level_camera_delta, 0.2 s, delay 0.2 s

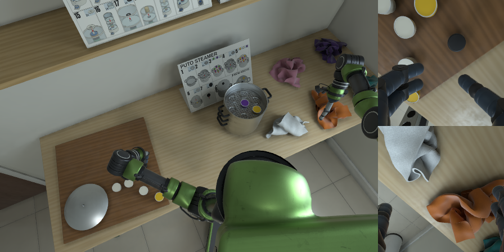R 613 950 563, 1 100 7, 21 -7 97, 126, tips 0 -75 146, 12 74 147, -12 74 147. L -265 994 270, -3 100 -8, 45 8 89, 45, tips 0 31 145, 12 -30 147, -12 -31 146. Base. Camera 1131, -4 90 43, 100 5 0

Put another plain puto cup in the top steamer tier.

R500500500 L397530449499497500501t500499500i500500500m500501500 B500500500
